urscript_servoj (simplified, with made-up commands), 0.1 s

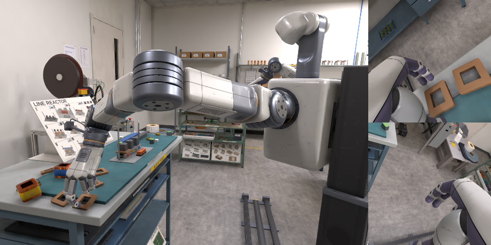R joints 100 81 -68 118 84 -88 37, 468 -368 1125, 0 -1 -100, 100 0 0, 66, tips 15 6 125, 24 87 126, 6 87 126, -9 40 66, -21 39 60. L joints -14 104 -5 96 82 -85 133, 392 615 899, 13 -16 -98, 53 -82 21, 64, tips 15 -8 124, 24 -86 125, 6 -86 126, -9 -40 66, -22 -39 59. Torso joints 649. Base. Camera -257 814 1223, 73 -66 -18, -66 -75 2
right: servoj([1.7470, 1.4075, -1.1864, 2.0647, 1.4597, -1.5366, 0.6422])
right: rq_move(79)
right: set_thumb([0.015, 0.006, 0.125])
right: set_index([0.024, 0.087, 0.126])
right: set_middle([0.006, 0.087, 0.126])
right: set_ring([-0.009, 0.040, 0.066])
right: set_little([-0.021, 0.039, 0.060])
left: servoj([-0.2477, 1.8084, -0.0951, 1.6675, 1.4244, -1.4795, 2.3161])
left: rq_move(86)
left: set_thumb([0.015, -0.008, 0.124])
left: set_index([0.024, -0.086, 0.125])
left: set_middle([0.006, -0.086, 0.126])
left: set_ring([-0.009, -0.040, 0.066])
left: set_little([-0.022, -0.039, 0.059])
set_torso([0.649])
set_base([0.000, 0.000, 0.0000])

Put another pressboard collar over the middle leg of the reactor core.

right: set_index([0.024, 0.088, 0.126])
right: set_ring([-0.010, 0.040, 0.065])
right: set_little([-0.021, 0.039, 0.059])
left: servoj([-0.3050, 1.7909, -0.0654, 1.6621, 1.4032, -1.4560, 2.3318])
left: set_index([0.024, -0.087, 0.125])
left: set_middle([0.006, -0.087, 0.126])
left: set_little([-0.021, -0.039, 0.059])
set_base([0.000, 0.000, -0.0003])
